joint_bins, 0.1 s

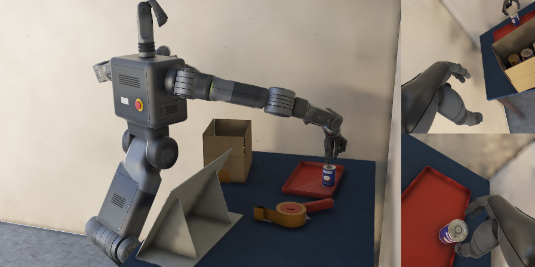R joints 73 60 -96 59 113 -35 -28, 551 -467 887, -5 4 -100, 96 27 -4, 64, tips 15 7 124, 24 86 125, 6 87 126, -10 40 66, -22 39 59. L joints 53 74 -42 121 90 -58 -4, 418 246 1114, 13 -12 -98, -69 70 -17, 75, tips 15 -2 124, 24 -92 125, 6 -91 125, -10 -40 66, -21 -39 59. Torso joints 377. Base. Camera -1048 -1508 1592, 62 72 -30, 75 -66 -4

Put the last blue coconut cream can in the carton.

122 124 132 122 132 130 122 170 128 128 128 128 128 128 128 128 128 128 128 128 128 128 128 128 128 128 128 128 128 128 199 128 128 128 128 128 128 128 128 128 128 128 128 128 128 128 128 128 128 128
